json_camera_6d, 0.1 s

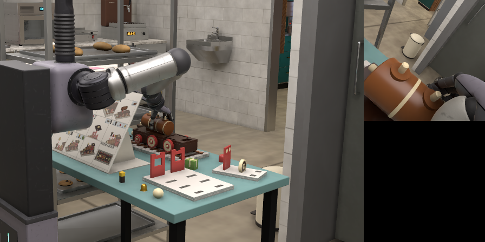R -95 18 2222, -22 88 42, 70 -16 70, 52, tips 13 8 104, 18 73 106, 3 73 105, -10 73 102. Base. Camera 615, 2 -97 -22
{"arm": {"position": [-0.095, 0.018, 2.222], "rotation": [-0.682, -0.442, 0.583, 0.699, -0.157, 0.698], "gripper": 0.052, "thumb": [0.013, 0.008, 0.104], "index": [0.018, 0.073, 0.106], "middle": [0.003, 0.073, 0.105], "ring": [-0.010, 0.073, 0.102]}, "base": [0.000, 0.000, 0.000]}

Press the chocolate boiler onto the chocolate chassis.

{"arm": {"position": [-0.095, 0.016, 2.221], "rotation": [-0.682, -0.441, 0.584, 0.699, -0.157, 0.698], "gripper": 0.063, "thumb": [0.013, 0.000, 0.104], "index": [0.018, 0.079, 0.106], "middle": [0.003, 0.078, 0.105], "ring": [-0.010, 0.079, 0.102]}, "base": [0.000, 0.000, 0.000]}
